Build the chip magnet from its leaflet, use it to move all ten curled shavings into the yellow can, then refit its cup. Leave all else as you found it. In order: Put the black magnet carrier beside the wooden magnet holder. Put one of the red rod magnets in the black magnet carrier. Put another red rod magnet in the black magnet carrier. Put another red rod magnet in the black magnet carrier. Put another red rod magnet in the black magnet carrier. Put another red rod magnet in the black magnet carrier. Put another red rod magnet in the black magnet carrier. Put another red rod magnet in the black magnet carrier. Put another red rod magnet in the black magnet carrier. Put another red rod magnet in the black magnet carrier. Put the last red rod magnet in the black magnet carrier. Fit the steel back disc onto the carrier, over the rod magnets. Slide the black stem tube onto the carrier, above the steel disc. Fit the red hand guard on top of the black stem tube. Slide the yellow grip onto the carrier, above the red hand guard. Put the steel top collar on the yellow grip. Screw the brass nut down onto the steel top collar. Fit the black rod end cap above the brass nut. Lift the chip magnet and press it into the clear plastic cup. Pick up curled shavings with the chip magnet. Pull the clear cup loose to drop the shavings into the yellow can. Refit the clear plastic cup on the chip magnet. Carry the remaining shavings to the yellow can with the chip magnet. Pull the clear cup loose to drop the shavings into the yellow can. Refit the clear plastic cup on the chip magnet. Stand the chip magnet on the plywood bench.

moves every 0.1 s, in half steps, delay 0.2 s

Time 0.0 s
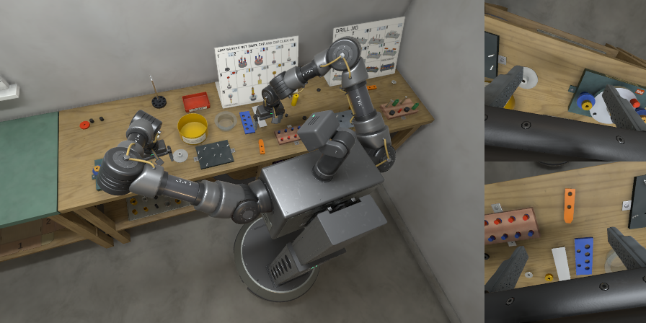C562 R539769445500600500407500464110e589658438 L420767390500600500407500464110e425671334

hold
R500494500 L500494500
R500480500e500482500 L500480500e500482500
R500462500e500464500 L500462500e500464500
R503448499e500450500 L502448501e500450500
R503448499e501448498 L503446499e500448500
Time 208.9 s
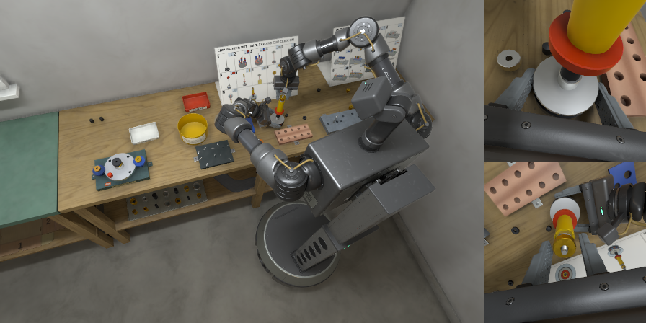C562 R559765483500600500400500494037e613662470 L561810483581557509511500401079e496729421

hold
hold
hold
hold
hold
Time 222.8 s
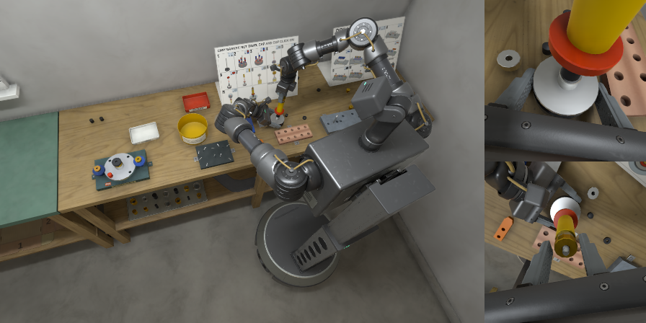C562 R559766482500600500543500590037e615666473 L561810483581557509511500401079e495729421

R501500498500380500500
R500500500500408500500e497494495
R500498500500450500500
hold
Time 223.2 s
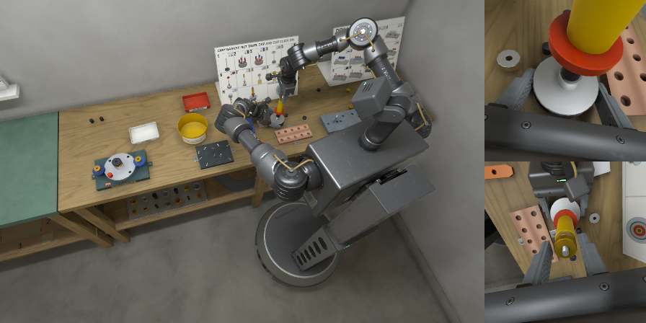C562 R559766483500600500466500594037e614665473 L561810483581557509511500401079e495729421

R501500498499500502463
R501500498
hold
R500500500500500500500
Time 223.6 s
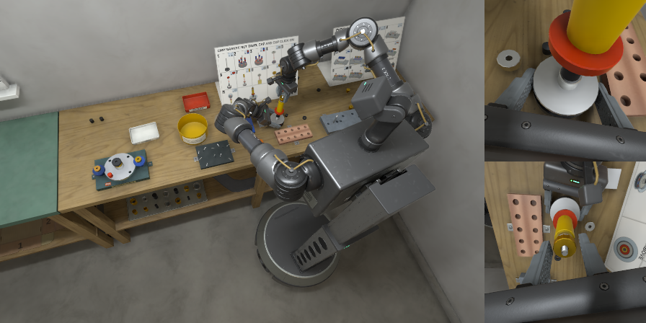C562 R559766483500600500446500584037e614665473 L561810483581557509511500401079e495729421

hold
R500500500500528500500
R500500500500570500500
R500500500500604500500
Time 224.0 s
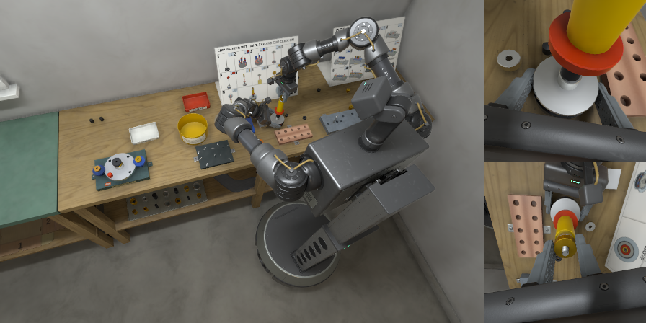C562 R559766483500600500447500585028e615665473 L561810483581557509511500401079e495729421

R500500500500618500500
R501500498500622500500
R501500498500622500500
R501500498498620499500
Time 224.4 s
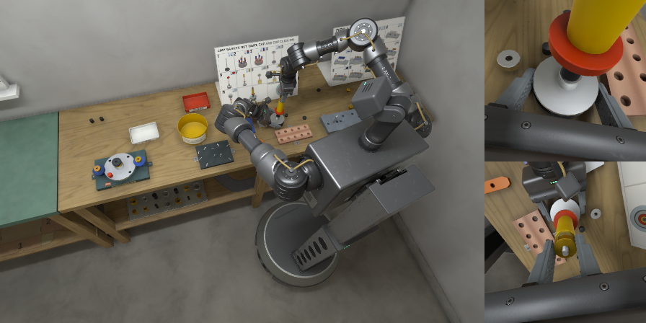C562 R559766483500600500501500600028e616669476 L561810483581557509511500401079e495729421

R501500498498620499500
R501500498498622499500e503524511
R501500498498622499500
R501500498498620499500e501510504
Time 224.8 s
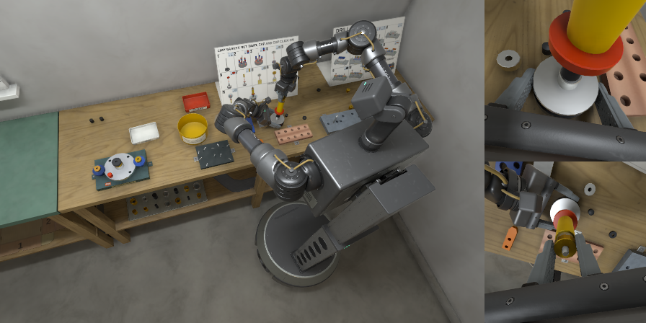C562 R559766483500600500572500569028e617675479 L561810483582557509511500401079e495729421

R501500498498620499500
R499500497497620501500e500498500
R499500497497622501500e502498501
R499500497497622501500e501494498
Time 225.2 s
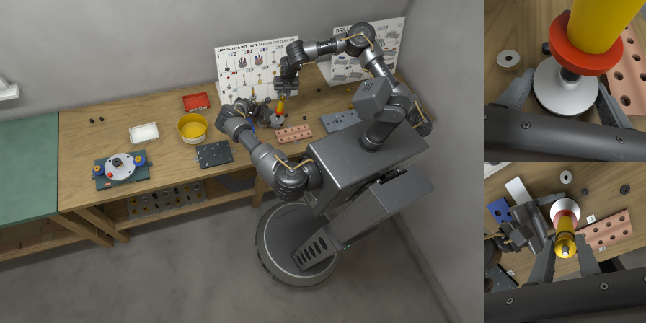C562 R559766483500600500600500497028e617677480 L561810483581557509511500401079e495729421

R499500497497622501500e503504503
R499500497497606501500e502498501
R499500497499582502500
R499500497499562502500
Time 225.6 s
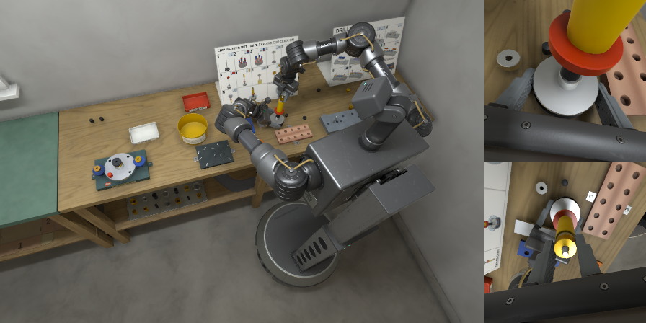C562 R559766483501600500567500426028e617677480 L561810483582557509511500401079e495729421

R499500497499554502500
R498500499497552501500e504500501
R500500500499552502500e503494499
R498500499499554502500
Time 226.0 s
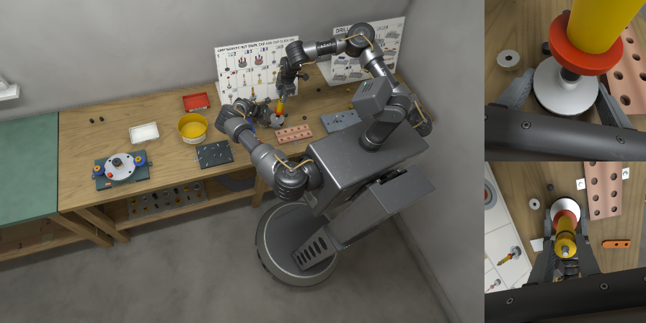C562 R559766482501600500526500403028e617678480 L561810483582557509510500401079e495729421

R498500499499554502500
R498500499499554502500e504508506
R500500500499554502500e506496502
R500500500499546502500e503492499
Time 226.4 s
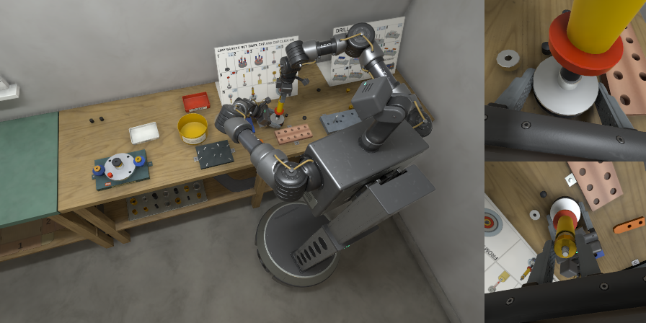C562 R559766482501600500492500400028e617678480 L561810483582557508510500401079e496729421

R500500500499534502500
R498500499499524502500
R500500500500496500500 L500500500500500500500
hold
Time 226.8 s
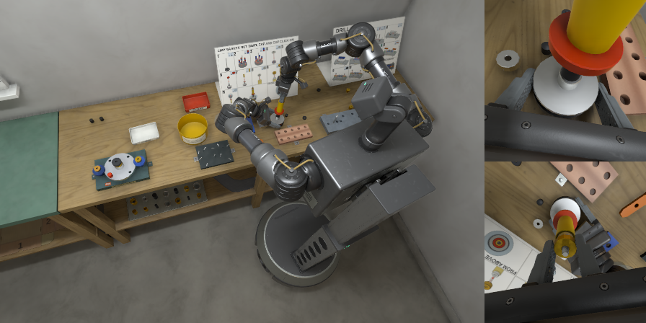C562 R559766482501600500464500407028e617677480 L561810483582557508509500400079e496729422

hold
hold
hold
R501500498500496500514 L501500498500502500513
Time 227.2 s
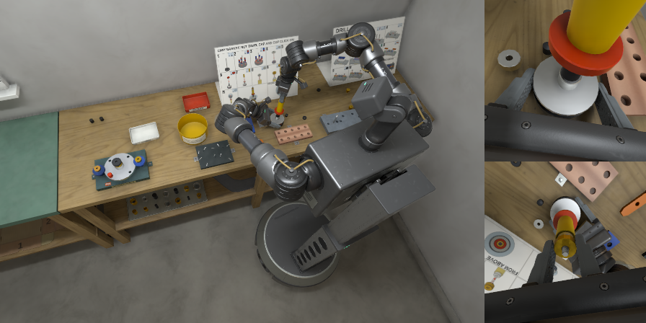C562 R559766483501600500464500407028e617677480 L561810483581557509511500401079e496729421

hold
hold
hold
R500496500500500500510 L498498499500502500500
R500482500 L492492498
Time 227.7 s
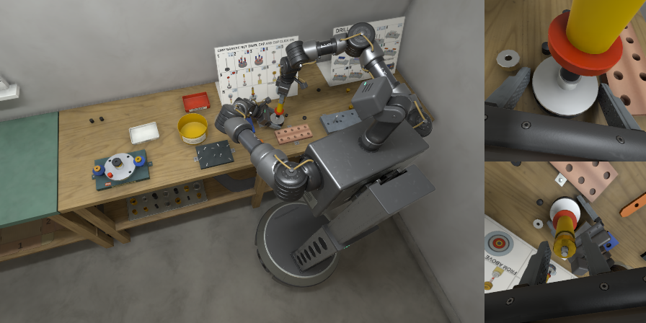C562 R559766482500600500465500406042e617677480 L561810483582557508510500401092e496729421

R500464500 L484484497
R500440500e506448481 L470476497
R500430500500494500500e504436474 L459472495
R500446500500460500500e502442473 L447468494
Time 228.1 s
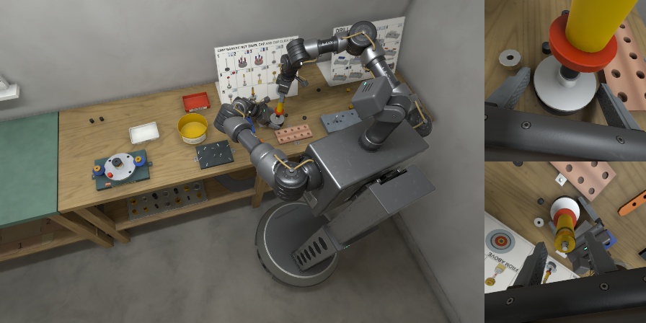C562 R559762482500600500465500406052e618675479 L559808483582557508510500400092e495728421

R501476498500424500500e499468483 L442466492
R500496500498400499500e497484491 L445470495
R502502501500396500500 L457478497
R500502500500396500500 L477488499
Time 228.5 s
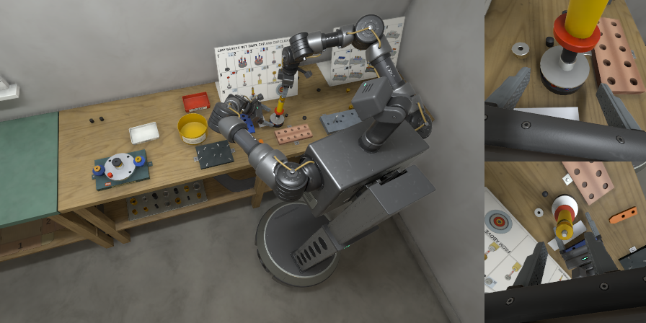C562 R559753482500600500496500400052e618665475 L549802481581557508510500400092e489723418

R503500499500394500500
R500498500500394500500e493476481
R500500500500394500500
R500500500500394500500
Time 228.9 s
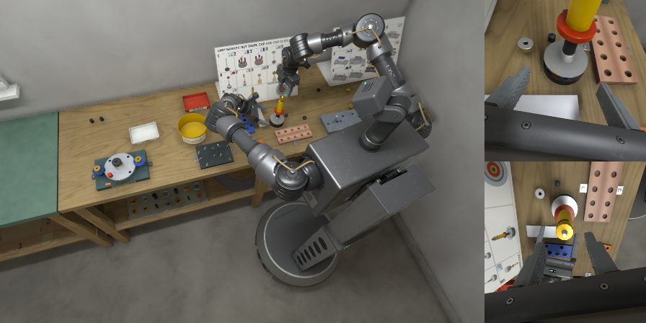C562 R559754482501600500561499421052e618663473 L544800481582557508510500400092e486720417

R500500500500394500500
R502498501500394500500
R500500500500396500500e497490491
R500498500500396500500
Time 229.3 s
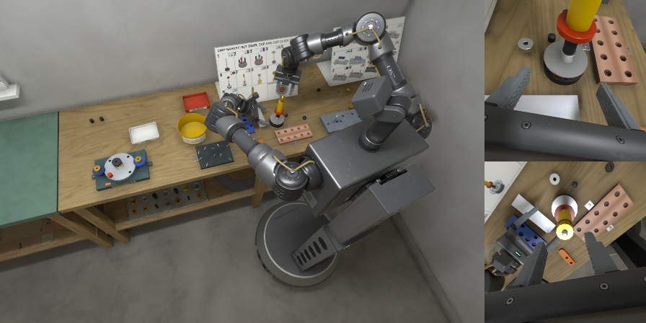C562 R559754483501600500598499479052e617658470 L544800481582557508509500400092e486720417

R500500500500394500500e501500498
R500500500500394500500
R503502497500400500500e506506508
R513498492503426505500 L500498500
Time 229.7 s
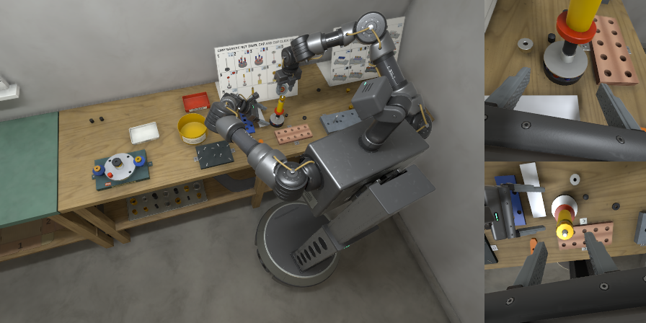C562 R559754483501600501589499546052e616656468 L545800481582557508509500400092e486720417

R526500483507456511500
R541502477512472516500
R549506472514472521500
R545516479513470525500
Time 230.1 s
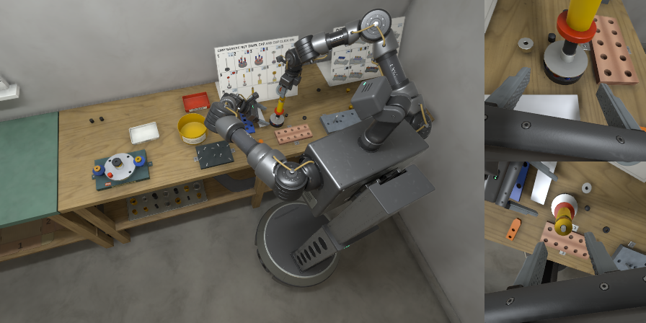C562 R562754481496600503560500580052e620655470 L544800481582557508509500400092e486720417

R536532493510468526500
R524550510506468527500 L500500500
R516562522503468528500e577576567
R512568527503468530500e589604575
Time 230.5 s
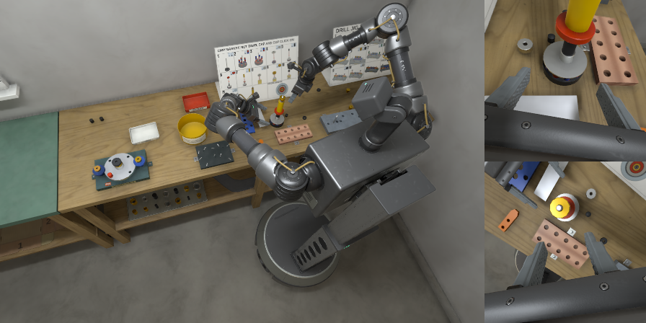C562 R570758477479597509542501591052e634654476 L545799481582557508509500400092e486720417

R512570529503470530500e592612567
R514570530503470530500e592616555
R512568527503468530500e595622543
R510568526503468530500e589620531
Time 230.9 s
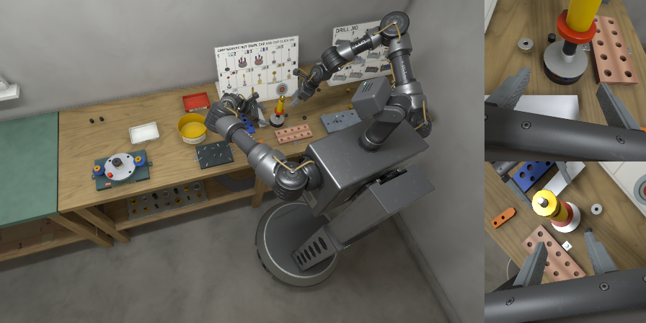C562 R572771482459591504522506597052e650671489 L544800481582557508510500400092e486720417

R510570526503468530500
R512568527505468531500
R513568525505468531497
R513566525505468529500
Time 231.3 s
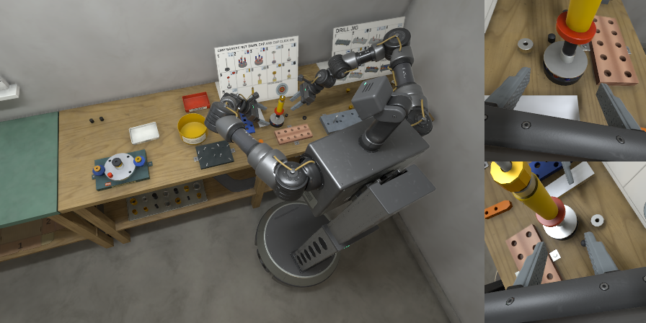C562 R574784488442581495500506600052e666693495 L545799481582557508510500400092e486720417

R514564523503468528500
R512556521503472524500
R510544516502480520500e520562492
R506524508502488513500e517542493
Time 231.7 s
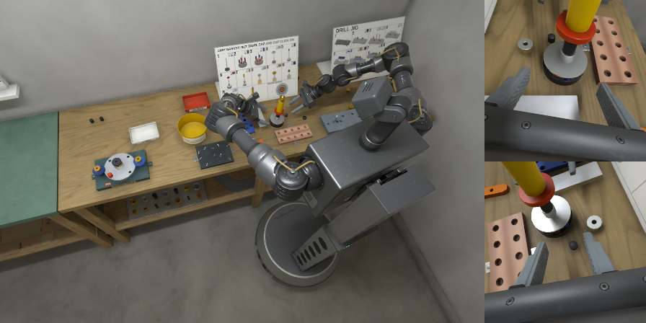C562 R577797492430569483478502598049e676709495 L545799481582557508510500400092e486720417

hold
hold
hold
hold
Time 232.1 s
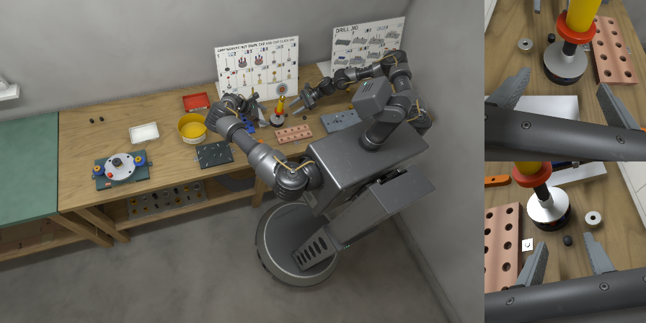C562 R578801494426564479471499596049e678718494 L545800481582557508509500400092e486720417

hold
R500500500
L500500500
hold
L500502500
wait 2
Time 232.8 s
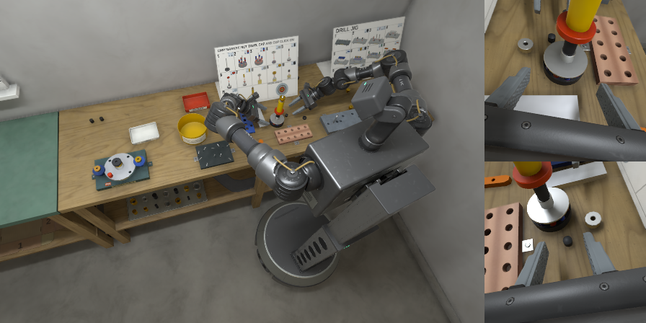C562 R578801494426564479471499596049e678718494 L544800481582557508509500400092e486720417

hold
R485508495500500500492
R469516492500500500485
R463522490
R473522493500500500480
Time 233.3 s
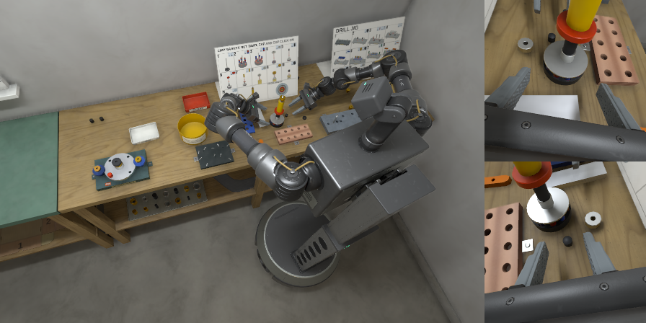C562 R577801494426564479471499596049e678718494 L545800481582557508509500400092e486721417

R487524496
R496522499500500500496
R500522500
R500520500
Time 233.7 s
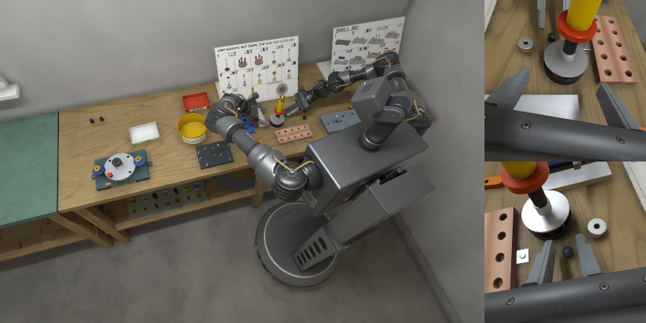C562 R572806492426564478471499596029e672722494 L544800481582557508509500400092e486721417

R500514500
hold
hold
R500500500500500500475
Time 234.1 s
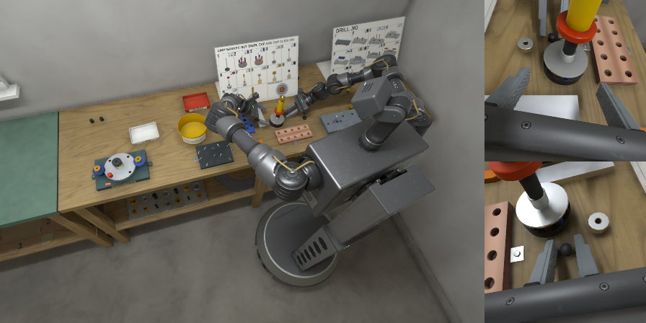C562 R572810492426564478471499596025e671725494 L544800481582557508509500400092e486721417

R500500500
hold
hold
hold
hold
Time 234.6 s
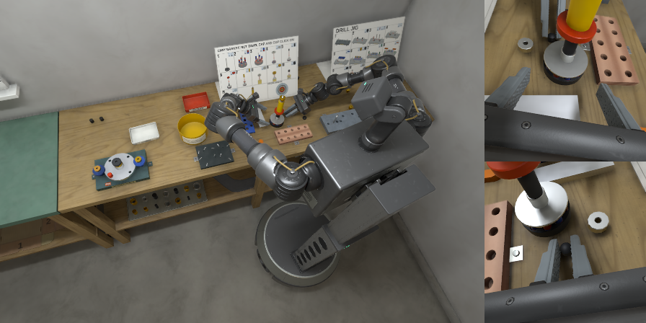C562 R572810492426564478471499596015e671725494 L544800481582557508509500400092e486721417

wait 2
R500476500
R501450498
R499424497
R496412492
R493396489
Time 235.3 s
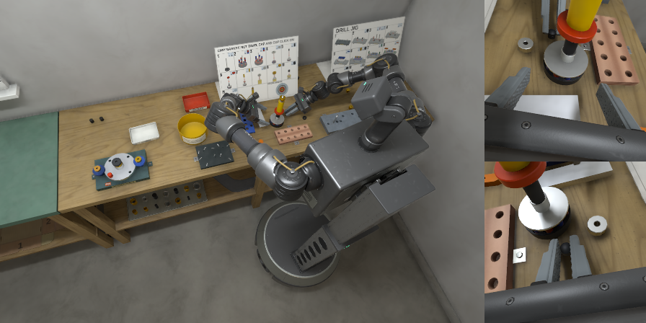C562 R572806492426564478471499596015e672722494 L544800481582557508509500400092e486721417

R492386485e518422502 Le500502500
R493380483
R495380484499502497500
R493380483
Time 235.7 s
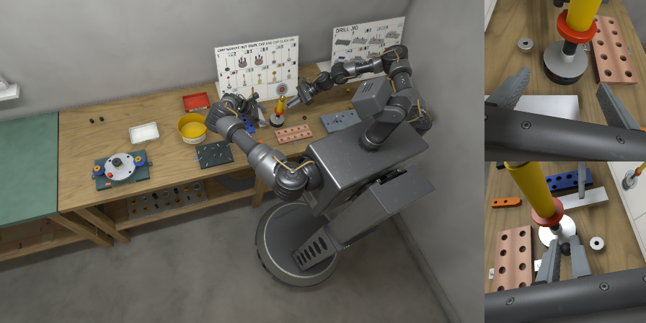C562 R571787491426564479471499596015e676710495 L545800481582557508509500400092e486721417

R490384484
R491400482
R491426482e504452493
R494458487e499470496
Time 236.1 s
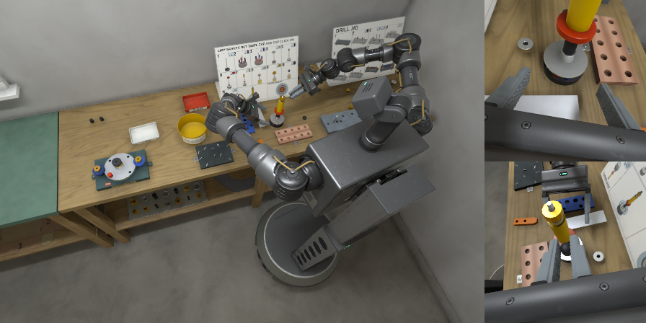C562 R569764488427565479472499596015e679696494 L545800481582557508509500400092e486721417

R497484495e501486498
R500498500e500498500
L500500500
hold
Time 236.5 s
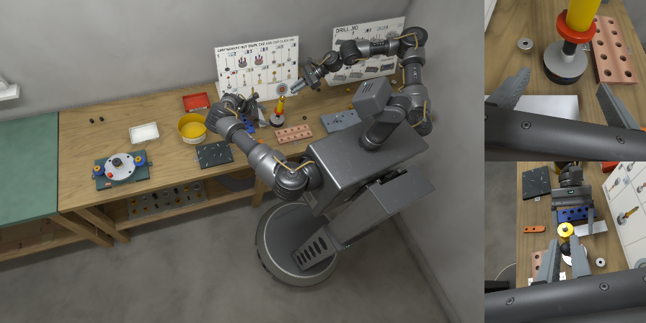C562 R568754485427565479472500596015e679689493 L544800481582557508509500400092e486721417

R489500496
R468500490
R448502485
R442504484
